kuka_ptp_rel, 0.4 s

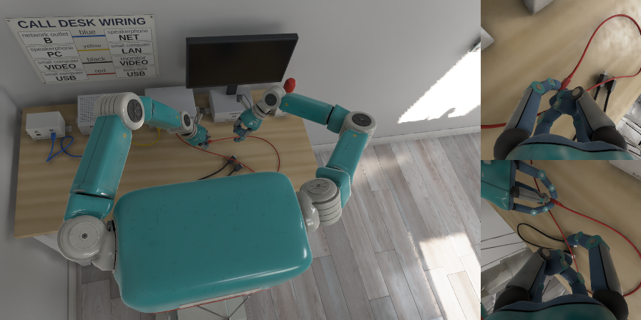R joints 59 60 -70 99 -73 60 -35, 428 -184 123, -13 52 -84, -28 -83 -48, 0, tips 0 13 106, 22 0 123, 0 -15 78, -21 0 123. L joints 103 5 -134 75 6 10 -71, 453 -78 45, 7 -50 -86, 13 -85 50, 0, tips 0 -13 105, 9 0 123, 0 16 78, -8 0 122. Torso joints 482. Base. Camera -165 91 1196, 40 -22 -89, -21 -97 15

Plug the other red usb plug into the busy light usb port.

L: PTP_REL {A1 0.76, A2 0.31, A3 0.11, A4 0.72, A5 0.08, A6 0.01, A7 0.24}
